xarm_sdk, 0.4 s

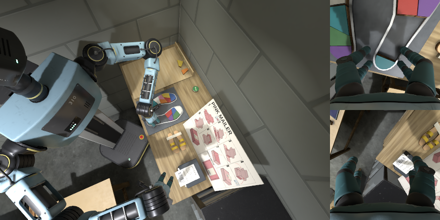R 552 -113 238, 0 0 -100, 0 100 0, 112, tips 19 -66 131, 19 66 131, -19 66 131, -19 -66 131. L 313 202 34, 4 10 -99, 92 -39 0, 61, tips 19 39 131, 19 -38 131, -19 -38 131, -19 38 131. Base. Camera 561 -11 975, -20 30 -93, 89 45 -5
right.set_servo_cartesian([551.5, -113.0, 238.0, -179.9, -0.1, 180.0])
right.set_gripper_position(850)
right.move_thumb(18.6, -65.9, 131.2)
right.move_index(18.6, 65.7, 131.2)
right.move_middle(-18.6, 65.7, 131.2)
right.move_ring(-18.6, -65.7, 131.2)
left.set_servo_cartesian([313.2, 202.1, 34.2, -180.0, -5.9, 66.9])
left.set_gripper_position(461)
left.move_thumb(18.6, 38.8, 130.9)
left.move_index(18.6, -38.0, 131.3)
left.move_middle(-18.6, -37.7, 130.9)
left.move_ring(-18.6, 37.7, 130.9)
base.move(0.0, 0.0, 0.0)

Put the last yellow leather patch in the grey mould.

right.set_servo_cartesian([551.8, -113.1, 237.9, -180.0, -0.1, 180.0])
left.set_servo_cartesian([314.3, 207.4, 52.7, -179.9, -5.9, 67.9])
left.set_gripper_position(466)
left.move_thumb(18.6, 39.1, 130.9)
left.move_index(18.6, -38.5, 131.3)
left.move_middle(-18.6, -37.9, 130.6)
left.move_ring(-18.6, 38.1, 131.0)
base.move(0.1, -0.1, 0.0)
